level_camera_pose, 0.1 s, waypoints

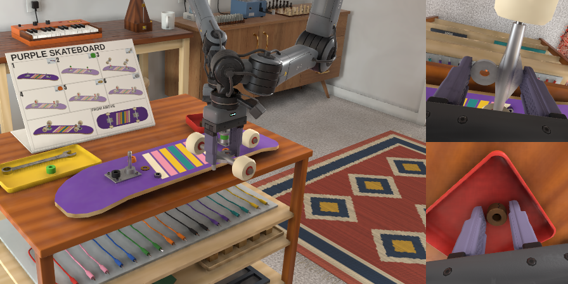R 39 651 1659, 0 100 0, 100 0 -6, 33. L 46 519 1109, 0 100 0, -75 0 -66, 64. Base. Camera 1411, 2 40 91, 100 -4 0
R510663665500600500600500494033 L512630527500600500425500434064 B500500500

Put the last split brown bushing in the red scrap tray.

R510653665500600500600500494033 L512630527500600500425500433054
